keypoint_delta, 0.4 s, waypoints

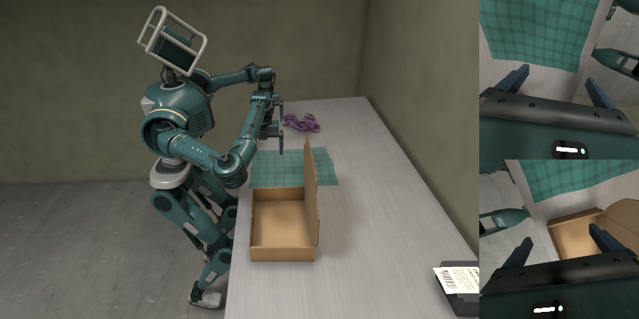R 29 606 936, 0 100 0, 99 0 -12, 110. L 61 607 1205, 1 100 1, -99 1 11, 110. Base. Camera 828, -6 56 83, 99 11 0

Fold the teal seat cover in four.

R500500500 L500500500 B509539508
